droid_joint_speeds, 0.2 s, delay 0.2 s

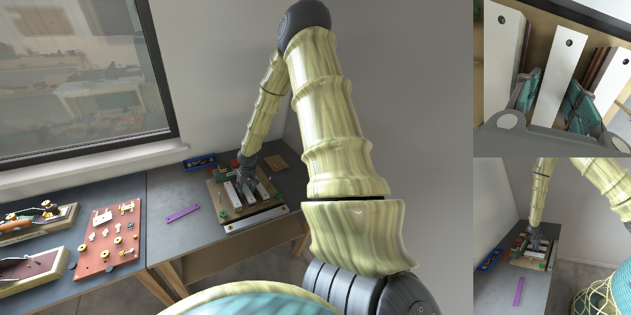R joints 131 25 -7 116 -45 -15 32, 600 -418 37, 0 0 -100, 21 98 0, 48. Torso joints 777. Base. Camera 123 -48 758, 65 -43 -63, -55 -83 0

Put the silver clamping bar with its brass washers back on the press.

[0.24, 0.06, -0.02, 0.14, -0.15, -0.12, -0.30, 0.50, 0.000, 0.000, 0.000, 0.00]
